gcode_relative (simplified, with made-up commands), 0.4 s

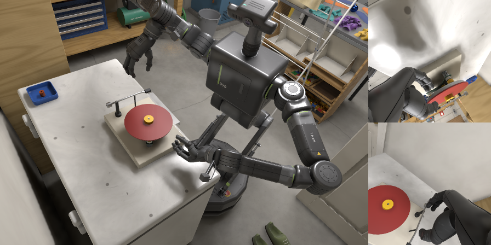R 398 -241 1128, 0 0 -100, 98 -19 0, 50, tips 15 14 125, 24 79 125, 6 79 125, -10 40 66, -22 39 59. L 438 10 966, 5 -98 17, -1 17 99, 30, tips 15 -24 124, 24 -69 125, 6 -69 125, -10 -40 66, -22 -39 60. Base. Camera 914 362 1756, -54 -38 -75, -67 74 10

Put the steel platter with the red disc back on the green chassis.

T1 G91 G1 X-0.8 Y0.4 Z0.5 A0.0 B0.0 C0.0 S50.5
T2 G91 G1 X-3.6 Y63.4 Z39.6 A0.0 B0.0 C0.0 S30.3
